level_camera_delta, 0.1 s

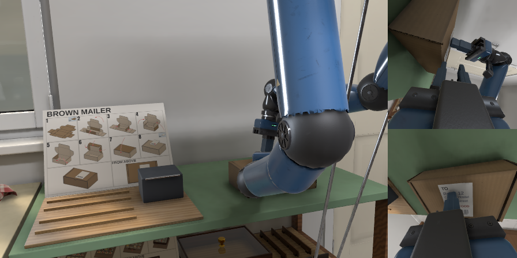R 224 287 1052, -18 97 -14, 94 21 26, 0. L 213 273 932, 39 9 92, -3 -99 11, 29. Base. Camera 376, -1 17 99, 100 4 0

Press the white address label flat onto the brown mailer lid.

R500502500500500500500 L484496491500500500504 B500500500
